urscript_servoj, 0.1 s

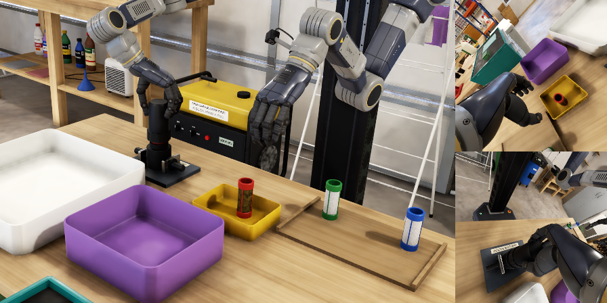R joints 40 75 -84 46 107 -103 -120, 505 -280 960, 0 0 -100, -61 79 0, 41, tips 13 20 124, 21 76 126, 3 76 125, -12 68 122, -28 69 109. L joints -27 38 16 88 -8 -87 -5, 576 59 1008, 0 -1 -100, -97 23 0, 56, tips 15 -11 125, 21 -83 126, 3 -82 126, -13 -83 121, -27 -84 109. Torso joints 659. Base. Camera 1532 510 1429, -79 -45 -41, -51 86 5
servoj([0.6982, 1.3042, -1.4735, 0.8059, 1.8637, -1.7941, -2.0889]) # right
rq_move(146) # right
set_thumb([0.013, 0.020, 0.124]) # right
set_index([0.021, 0.076, 0.126]) # right
set_middle([0.003, 0.076, 0.125]) # right
set_ring([-0.012, 0.068, 0.122]) # right
set_little([-0.028, 0.069, 0.109]) # right
servoj([-0.4667, 0.6658, 0.2797, 1.5299, -0.1387, -1.5200, -0.0820]) # left
rq_move(105) # left
set_thumb([0.015, -0.011, 0.125]) # left
set_index([0.021, -0.083, 0.126]) # left
set_middle([0.003, -0.082, 0.126]) # left
set_ring([-0.013, -0.083, 0.121]) # left
set_little([-0.027, -0.084, 0.109]) # left
set_torso([0.659])
set_base([0.000, 0.000, 0.0000])

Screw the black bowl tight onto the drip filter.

servoj([0.7007, 1.2996, -1.4741, 0.8115, 1.8609, -1.7901, -2.0869]) # right
rq_move(185) # right
set_thumb([0.017, 0.055, 0.112]) # right
set_index([0.020, 0.052, 0.120]) # right
set_middle([0.005, 0.061, 0.121]) # right
set_little([-0.027, -0.085, 0.109]) # left
set_base([0.000, 0.000, -0.0001])
